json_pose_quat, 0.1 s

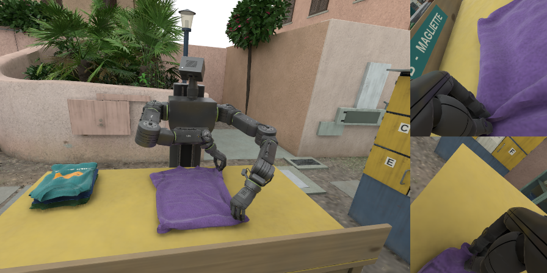R 292 146 821, 0 2 -100, 25 97 2, 1, tips 13 31 105, 18 44 106, 4 44 105, -11 40 103, -23 39 91. L 647 114 810, 1 -2 -100, -43 90 -2, 0, tips 12 -32 105, 17 -44 106, 4 -42 105, -11 -38 102, -24 -40 92. Base. Camera 1220 -166 1329, -92 22 -32, 21 98 7
{"right": {"position": [0.292, 0.146, 0.821], "rotation": [0.001, 0.128, 0.992, 0.008], "gripper": 0.001, "thumb": [0.013, 0.031, 0.105], "index": [0.018, 0.044, 0.106], "middle": [0.004, 0.044, 0.105], "ring": [-0.011, 0.040, 0.103], "little": [-0.023, 0.039, 0.091]}, "left": {"position": [0.647, 0.114, 0.810], "rotation": [0.002, -0.219, 0.976, -0.008], "gripper": 0.000, "thumb": [0.012, -0.032, 0.105], "index": [0.017, -0.044, 0.106], "middle": [0.004, -0.042, 0.105], "ring": [-0.011, -0.038, 0.102], "little": [-0.024, -0.040, 0.092]}, "base": [0.000, 0.000, 0.000]}

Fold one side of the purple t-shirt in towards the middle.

{"right": {"position": [0.292, 0.125, 0.848], "rotation": [0.001, 0.127, 0.992, 0.007], "gripper": 0.000, "thumb": [0.018, 0.069, 0.083], "index": [0.016, 0.022, 0.094], "middle": [0.004, 0.035, 0.099], "ring": [-0.011, 0.038, 0.103]}, "left": {"position": [0.647, 0.107, 0.825], "rotation": [0.001, -0.218, 0.976, -0.009], "thumb": [0.017, -0.065, 0.089], "index": [0.016, -0.026, 0.097], "middle": [0.004, -0.035, 0.101]}}
